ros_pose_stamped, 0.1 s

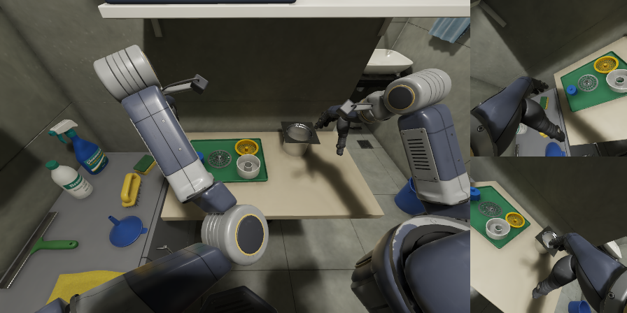R 452 -383 283, 0 0 -100, 100 0 0, 96, tips 15 -12 123, 21 106 124, 4 106 125, -13 107 122, -28 104 102. L 525 61 327, 0 0 -100, -100 0 0, 96, tips 15 12 123, 21 -106 124, 4 -106 125, -13 -107 122, -28 -104 102. Base. Camera 110 -20 659, 65 -14 -75, -22 -98 0
right_pose: {position: {x: 0.4519, y: -0.3831, z: 0.2835}, orientation: {x: -0.707, y: -0.707, z: 0.000, w: 0.001}}
right_gripper: {position: 0.0960}
right_thumb: {thumb_x: 0.0149, thumb_y: -0.0120, thumb_z: 0.1231}
right_index: {index_x: 0.0211, index_y: 0.1056, index_z: 0.1243}
right_middle: {middle_x: 0.0039, middle_y: 0.1063, middle_z: 0.1253}
right_ring: {ring_x: -0.0126, ring_y: 0.1067, ring_z: 0.1216}
right_little: {little_x: -0.0282, little_y: 0.1043, little_z: 0.1022}
left_pose: {position: {x: 0.5254, y: 0.0607, z: 0.3270}, orientation: {x: 0.707, y: -0.707, z: -0.001, w: 0.000}}
left_gripper: {position: 0.0960}
left_thumb: {thumb_x: 0.0151, thumb_y: 0.0120, thumb_z: 0.1231}
left_index: {index_x: 0.0211, index_y: -0.1057, index_z: 0.1242}
left_middle: {middle_x: 0.0040, middle_y: -0.1062, middle_z: 0.1253}
left_ring: {ring_x: -0.0125, ring_y: -0.1069, ring_z: 0.1215}
left_little: {little_x: -0.0281, little_y: -0.1044, little_z: 0.1022}
base: {forward: 0.0000, left: 0.0000, turn_left: 0.000}

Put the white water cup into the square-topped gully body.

right_pose: {position: {x: 0.4514, y: -0.3829, z: 0.2836}, orientation: {x: -0.707, y: -0.707, z: 0.000, w: 0.001}}
right_middle: {middle_x: 0.0039, middle_y: 0.1053, middle_z: 0.1253}
left_pose: {position: {x: 0.5250, y: 0.0608, z: 0.3275}, orientation: {x: 0.707, y: -0.707, z: -0.001, w: 0.000}}
